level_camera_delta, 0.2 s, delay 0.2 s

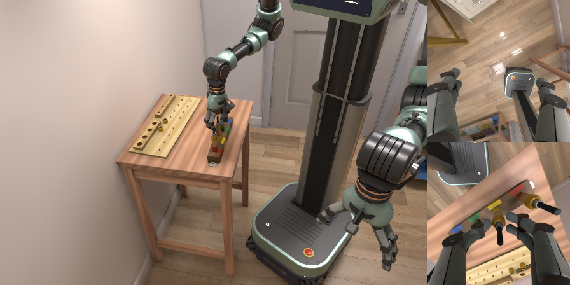R -28 739 976, -3 100 -2, -69 -4 -72, 25, tips 0 -21 145, 12 21 146, -12 20 146. L 257 597 374, 0 100 0, -72 0 69, 126, tips 0 75 145, 12 -74 147, -12 -74 147. Base. Camera 850, -4 65 76, 100 6 0

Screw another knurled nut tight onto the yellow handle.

R501501501500514500487t500508500i500494500m500494500 L500500500 B500500500
